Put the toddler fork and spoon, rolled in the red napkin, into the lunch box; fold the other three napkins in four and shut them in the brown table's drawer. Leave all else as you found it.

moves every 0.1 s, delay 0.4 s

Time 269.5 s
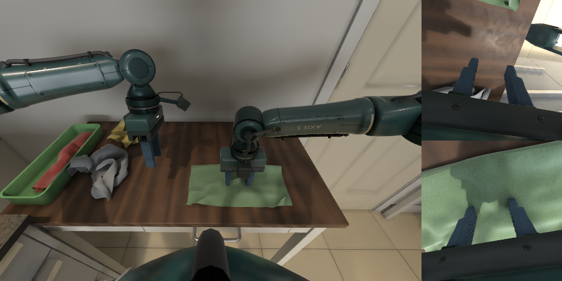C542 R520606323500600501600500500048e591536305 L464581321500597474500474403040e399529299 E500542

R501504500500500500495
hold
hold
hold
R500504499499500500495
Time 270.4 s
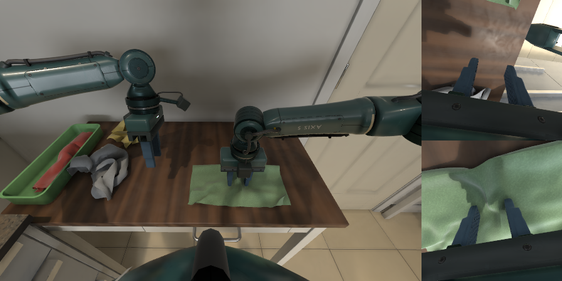C542 R520606323500600500600500500034e591536305 L464581321500597474500474403040e399529299 E500542

hold
hold
hold
R501504499499500500495
hold
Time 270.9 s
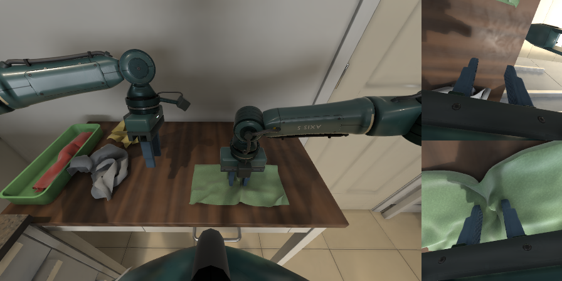C542 R520606323500600500600500500029e591536305 L464581321500597474500474403040e399529299 E500542

hold
hold
R501504500500500500495
hold
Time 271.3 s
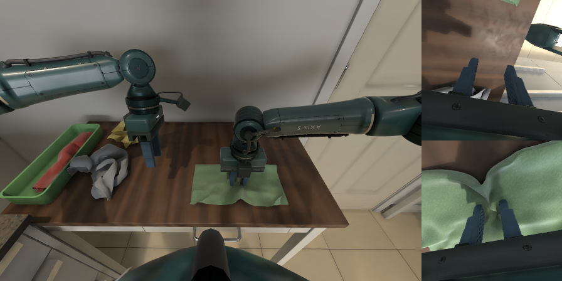C542 R520606323499600500600501500024e591536305 L464581321500597474500474403040e399529299 E500542

hold
hold
R500505499499500500494
hold
R501504499
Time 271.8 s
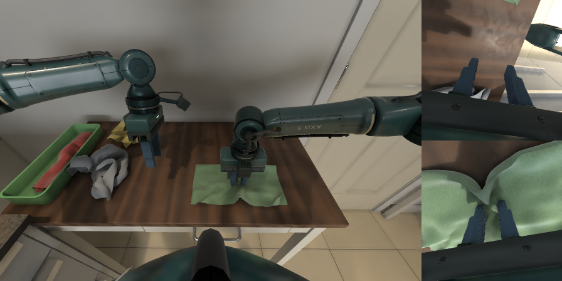C542 R520606323499600500600501500020e591536305 L464581321500597474500474403040e399529299 E500542

hold
R500504499500500500496
hold
R500504500499500499497
hold
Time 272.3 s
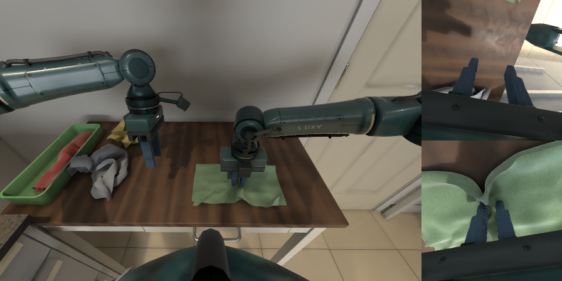C542 R520606323499600500600501500014e591536305 L464581321500597474500474403040e399529299 E500542

R500504499500500500497
hold
hold
hold
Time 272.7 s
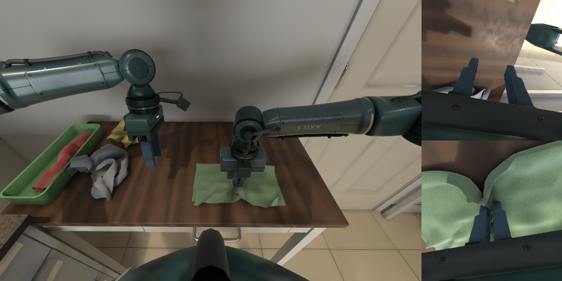C542 R520606323500600500600500499007e591536305 L464581321500597474500474403040e399529299 E500542

R501504500499500500497
hold
hold
R501504499500500500504
hold
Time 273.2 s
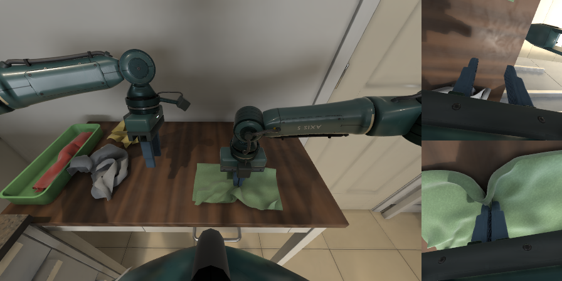C542 R520606323499600501600501499003e591536305 L464581321500597474500474403040e399529299 E500542

hold
hold
hold
R501500499499500499500
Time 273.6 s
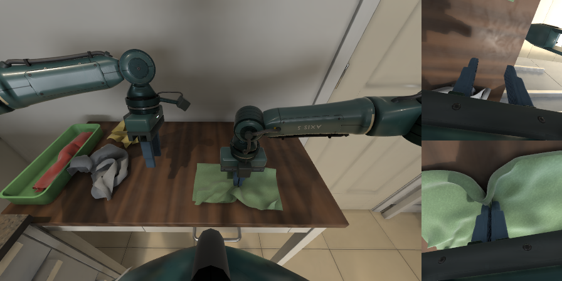C542 R520606323499600500600501500003e591536305 L464581321500597474500474403040e399529299 E500542

R501494499
R500487500
R500482500
R500480500
R500480500500499499500
R500483501
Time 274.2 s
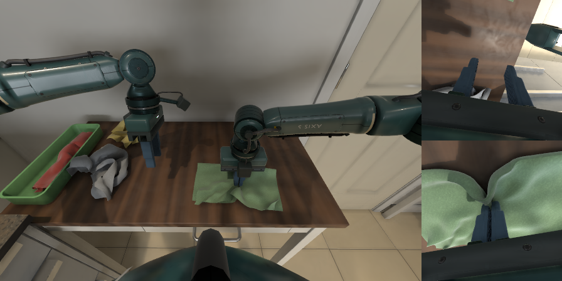C542 R520605322500600500600500500003e591535305 L464581321500597474500474403040e399529299 E500542

R500488500
R500494500
hold
hold
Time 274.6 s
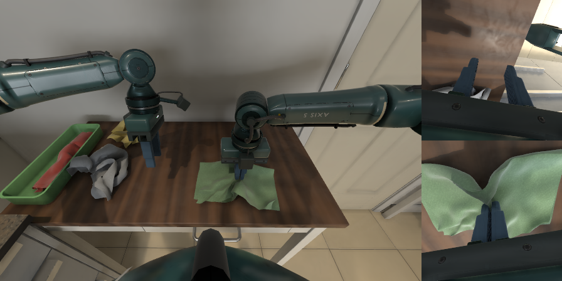C542 R520597323500600500600500500003e592531304 L464581321500597474500474403040e399529299 E500542

R500494500
R500486500
R500480501
R500476501
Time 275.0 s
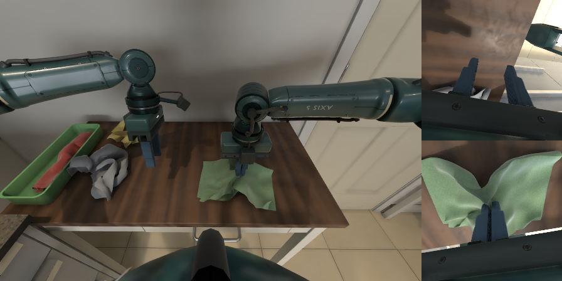C542 R520594323501600500600499500003e592530304 L464581321500597474500474403040e399529299 E500542

R499471501
R499469500e499482497
R500468500
R500469500
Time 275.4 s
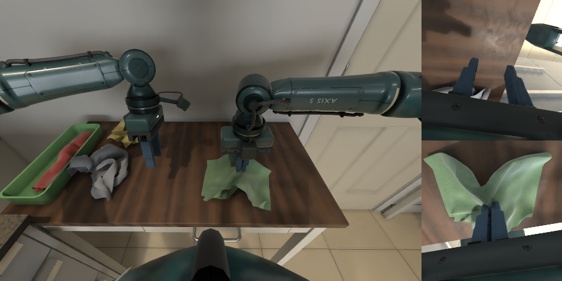C542 R520588323500600500600500500003e592527304 L464581321500597474500474403040e399529299 E500542

R500471500
R499474501
R499478501500501500500
R500484500
